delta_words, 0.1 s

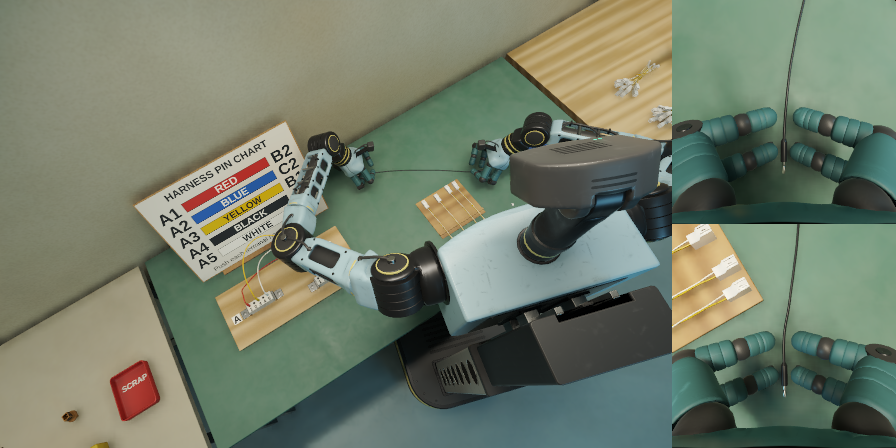R 290 1048 598, -53 85 0, -1 -1 100, 12, tips 19 -15 108, 19 14 108, -19 14 108, -19 -13 108. L -18 1048 613, 53 85 9, 16 0 -99, 12, tips 19 15 108, 19 -13 108, -19 -13 108, -19 13 107. Base. Camera 1056, -11 92 39, 99 12 0

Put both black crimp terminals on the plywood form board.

R down 4 tipaway 0 open 1t500500500i500501501m500501501r500498501 L down 4 tipaway 0 open 1t500501500i500498501m500498501r500502501 B500500500
